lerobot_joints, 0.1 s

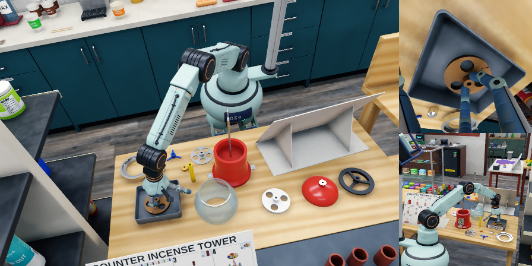R joints 38 49 63 -1 55 53, 475 -428 34, -4 -14 -99, 0 -99 14, 87, tips 0 -118 121, 16 8 148, -17 8 149. Torso joints 143. Base. Camera 1082 -255 939, -71 3 -70, 16 98 -12
{"j1.pos": 37.8, "j2.pos": 49.3, "j3.pos": 63.2, "j4.pos": -0.6, "j5.pos": 55.2, "j6.pos": 53.3, "grip.pos": 61, "thumb_x.pos": 0.0, "thumb_y.pos": -118.3, "thumb_z.pos": 121.1, "index_x.pos": 16.0, "index_y.pos": 8.0, "index_z.pos": 148.1, "middle_x.pos": -16.6, "middle_y.pos": 8.2, "middle_z.pos": 149.0, "t1.pos": 142.7, "forward.pos": 0.0, "left.pos": 0.0, "turn_left.pos": 0.0}

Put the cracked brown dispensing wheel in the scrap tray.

{"j1.pos": 37.8, "j2.pos": 49.4, "j3.pos": 63.2, "j4.pos": -0.6, "j5.pos": 55.2, "j6.pos": 53.2, "grip.pos": 65, "thumb_x.pos": 0.0, "thumb_y.pos": -118.9, "thumb_z.pos": 120.6, "index_x.pos": 19.0, "index_y.pos": 10.0, "index_z.pos": 148.1, "middle_x.pos": -19.5, "middle_y.pos": 10.1, "middle_z.pos": 149.0, "t1.pos": 142.6, "forward.pos": 0.0, "left.pos": -0.2, "turn_left.pos": 0.0}
